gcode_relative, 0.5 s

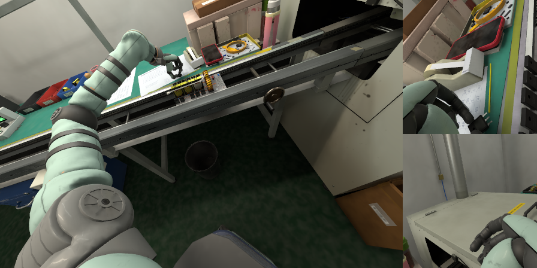R 681 -111 1124, 34 76 -55, 93 -36 8, 17, tips 14 19 90, 14 60 91, 5 37 63. L 639 523 801, 2 0 -100, -100 -8 -2, 5, tips 15 -25 91, 15 -49 92, 5 -37 55. Camera 289 55 1101, 35 51 -79, 55 -79 -27

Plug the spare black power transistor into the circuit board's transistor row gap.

T1 G91 G1 X0.0 Y0.0 Z0.0 A0.0 B0.0 C0.0 S16.7
T2 G91 G1 X1.1 Y-1.5 Z1.6 A0.6 B-0.4 C-5.5 S0.0
